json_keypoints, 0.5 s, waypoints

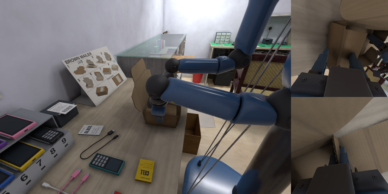R 460 -106 838, 29 -5 -96, -9 -100 3, 7. L 396 95 890, 8 -51 -86, 13 -85 51, 56. Base. Camera 265 568 1266, 34 -79 -51, -93 -37 -3
{"right": {"points": [425.4, -99.9, 952.9, 460.9, -92.9, 837.7, 458.5, -119.3, 838.5]}, "left": {"points": [386.1, 155.5, 993.1, 400.9, 62.2, 909.8, 391.1, 127.0, 870.5]}, "base": [0.0, 0.0, 0.000]}

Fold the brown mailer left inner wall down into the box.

{"right": {"points": [422.9, -102.1, 947.1, 460.4, -96.9, 832.8, 458.6, -116.8, 833.0]}, "left": {"points": [383.9, 166.6, 1003.1, 398.8, 73.7, 919.5, 388.7, 137.9, 880.6]}, "base": [0.0, 0.3, 0.001]}
